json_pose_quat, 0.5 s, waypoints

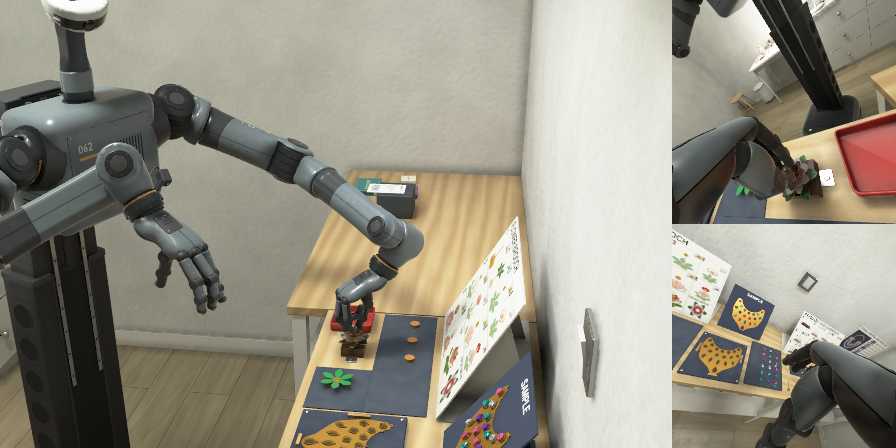R 540 -238 356, 0 0 -100, 100 0 0, 96, tips 17 -13 122, 29 106 123, 6 107 125, -18 107 121. L 549 248 63, 0 0 -100, 67 74 0, 4, tips 17 -36 123, 24 -56 125, 6 -57 125, -13 -40 64. Base. Camera 1413 -1120 967, -51 77 -38, 84 55 -2
{"right": {"position": [0.540, -0.238, 0.356], "rotation": [0.000, -0.707, -0.707, 0.000], "gripper": 0.096, "thumb": [0.017, -0.013, 0.122], "index": [0.029, 0.106, 0.123], "middle": [0.006, 0.107, 0.125], "ring": [-0.018, 0.107, 0.121]}, "left": {"position": [0.549, 0.248, 0.063], "rotation": [0.001, -0.361, -0.932, 0.001], "gripper": 0.004, "thumb": [0.017, -0.036, 0.123], "index": [0.024, -0.056, 0.125], "middle": [0.006, -0.057, 0.125], "ring": [-0.013, -0.040, 0.064]}, "base": [0.000, 0.000, 0.000]}

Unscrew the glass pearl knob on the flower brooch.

{"right": {"position": [0.539, -0.238, 0.356]}, "left": {"position": [0.548, 0.247, 0.064], "rotation": [0.002, 0.019, -1.000, -0.004], "gripper": 0.000, "thumb": [0.018, -0.048, 0.119], "index": [0.023, -0.049, 0.123], "middle": [0.006, -0.050, 0.122], "ring": [-0.013, -0.040, 0.060]}}
